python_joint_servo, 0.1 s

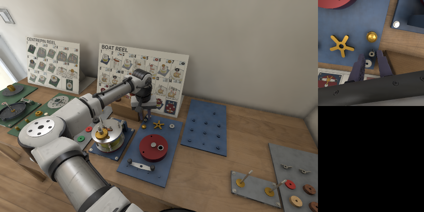R joints -75 92 94 95 -92 -85 -43, 718 250 48, 0 0 -100, -39 92 0, 26. Torso joints 645. Base. Head 18 43. Camera 249 26 602, 70 23 -68, 31 -95 0
arm.servo_j([-1.309, 1.613, 1.644, 1.657, -1.605, -1.491, -0.747])
arm.gripper.move(0.026)
torso.move(0.645)
base.move(0.000, 0.000, 0.000)
head.move(0.315, 0.749)

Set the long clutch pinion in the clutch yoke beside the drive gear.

arm.servo_j([-1.309, 1.600, 1.654, 1.655, -1.591, -1.482, -0.745])
head.move(0.313, 0.750)
